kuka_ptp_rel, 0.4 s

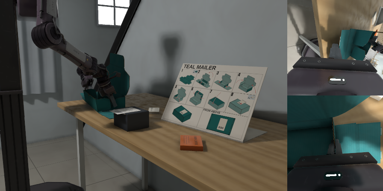R joints -12 24 -33 89 1 -44 42, 391 -150 36, 42 7 -91, -2 -100 -8, 2. L joints 25 46 -66 56 -40 28 85, 399 252 37, 12 -68 -72, -1 -73 69, 0. Torso joints 945. Base. Camera -145 -1470 329, 47 87 -17, 88 -48 0

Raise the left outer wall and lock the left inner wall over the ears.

R: PTP_REL {A1 1.97, A2 -0.08, A3 -4.90, A4 -0.54, A5 7.21, A6 -3.59, A7 -3.26}
R: GRIP(0.4)
L: PTP_REL {A1 -2.53, A2 4.16, A3 4.92, A4 11.03, A5 -2.05, A6 0.52, A7 4.12}
L: GRIP(15.0)
